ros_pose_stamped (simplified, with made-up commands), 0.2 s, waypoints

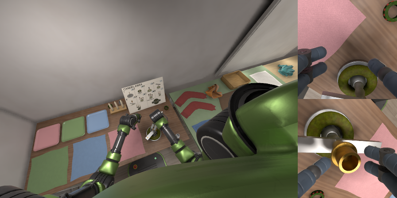R 339 -165 181, -21 23 -95, -64 70 31, 44, tips 0 -31 146, 12 31 147, -12 30 147. L 425 -33 167, 0 0 -100, 60 -80 0, 55, tips 0 37 145, 12 -36 146, -12 -35 146. Base. Head -20 58. Camera 97 -24 1073, 50 -18 -85, -34 -94 0
right_pose: {position: {x: 0.3392, y: -0.1646, z: 0.1810}, orientation: {x: 0.356, y: -0.921, z: -0.148, w: 0.055}}
right_gripper: {position: 0.0444}
right_thumb: {thumb_x: 0.0000, thumb_y: -0.0311, thumb_z: 0.1457}
right_index: {index_x: 0.0115, index_y: 0.0307, index_z: 0.1469}
right_middle: {middle_x: -0.0115, middle_y: 0.0301, middle_z: 0.1466}
left_pose: {position: {x: 0.4251, y: -0.0327, z: 0.1673}, orientation: {x: -0.948, y: -0.319, z: -0.001, w: 0.001}}
left_gripper: {position: 0.0550}
left_thumb: {thumb_x: 0.0000, thumb_y: 0.0368, thumb_z: 0.1452}
left_index: {index_x: 0.0115, index_y: -0.0357, index_z: 0.1464}
left_middle: {middle_x: -0.0115, middle_y: -0.0348, middle_z: 0.1461}
base: {forward: 0.0000, left: 0.0000, turn_left: 0.000}
head: {pan: -0.350, tilt: 1.013}

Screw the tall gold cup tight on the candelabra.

right_pose: {position: {x: 0.3402, y: -0.1641, z: 0.1810}, orientation: {x: 0.529, y: -0.834, z: -0.134, w: 0.083}}
right_gripper: {position: 0.0447}
right_thumb: {thumb_x: 0.0000, thumb_y: -0.0307, thumb_z: 0.1458}
right_index: {index_x: 0.0115, index_y: 0.0304, index_z: 0.1468}
right_middle: {middle_x: -0.0115, middle_y: 0.0307, middle_z: 0.1465}
left_pose: {position: {x: 0.4250, y: -0.0327, z: 0.1673}, orientation: {x: -0.948, y: -0.319, z: -0.001, w: 0.001}}
left_gripper: {position: 0.0555}
left_thumb: {thumb_x: 0.0000, thumb_y: 0.0371, thumb_z: 0.1452}
left_index: {index_x: 0.0115, index_y: -0.0359, index_z: 0.1464}
left_middle: {middle_x: -0.0115, middle_y: -0.0350, middle_z: 0.1459}
base: {forward: 0.0000, left: -0.0001, turn_left: 0.000}
head: {pan: -0.352, tilt: 1.013}
